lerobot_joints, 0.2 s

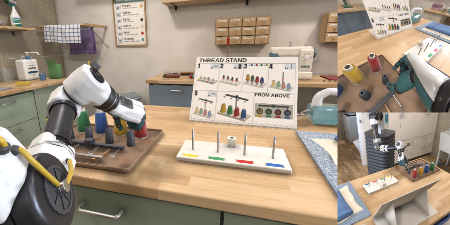R joints 13 18 94 -19 -75 100, 523 -438 84, 55 3 -84, 5 -100 0, 26, tips 15 18 125, 15 75 125, 6 44 75, -10 40 66, -21 39 59. Torso joints 436. Base. Camera -147 -407 317, 94 -22 -28, -23 -97 -2
{"j1.pos": 12.7, "j2.pos": 18.0, "j3.pos": 93.6, "j4.pos": -19.5, "j5.pos": -75.3, "j6.pos": 99.6, "grip.pos": 27, "thumb_x.pos": 14.7, "thumb_y.pos": 18.2, "thumb_z.pos": 124.5, "index_x.pos": 15.2, "index_y.pos": 74.8, "index_z.pos": 125.3, "middle_x.pos": 6.1, "middle_y.pos": 43.7, "middle_z.pos": 74.5, "ring_x.pos": -9.6, "ring_y.pos": 40.2, "ring_z.pos": 66.2, "little_x.pos": -21.2, "little_y.pos": 39.1, "little_z.pos": 59.4, "t1.pos": 435.5, "forward.pos": 0.0, "left.pos": 0.0, "turn_left.pos": 0.0}

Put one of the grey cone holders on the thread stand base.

{"j1.pos": 13.7, "j2.pos": 17.1, "j3.pos": 90.3, "j4.pos": -20.4, "j5.pos": -73.0, "j6.pos": 100.1, "grip.pos": 27, "thumb_x.pos": 14.4, "thumb_y.pos": 18.1, "thumb_z.pos": 124.1, "index_x.pos": 14.8, "index_y.pos": 75.4, "index_z.pos": 124.7, "middle_x.pos": 6.0, "middle_y.pos": 43.7, "middle_z.pos": 74.6, "ring_x.pos": -9.7, "ring_y.pos": 39.7, "ring_z.pos": 66.2, "little_x.pos": -21.4, "little_y.pos": 39.1, "little_z.pos": 59.8, "t1.pos": 435.5, "forward.pos": 0.0, "left.pos": 0.0, "turn_left.pos": 0.0}
